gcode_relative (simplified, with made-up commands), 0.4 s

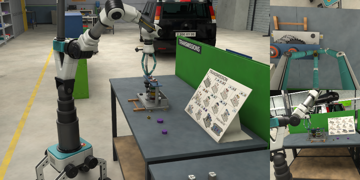R 422 -430 174, 0 0 -100, 85 53 0, 14, tips 0 -12 198, 14 6 200, -9 9 199. Base. Camera -876 -1723 665, 64 70 -32, 74 -67 0

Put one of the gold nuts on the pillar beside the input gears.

G91 G1 X-0.8 Y-0.5 Z1.2 A0.1 B0.1 C22.5 S20.3
M100 (thumb) 0.0 -3.0 0.1
M100 (index) 3.7 2.4 -0.1
M100 (middle) -3.3 2.4 0.3
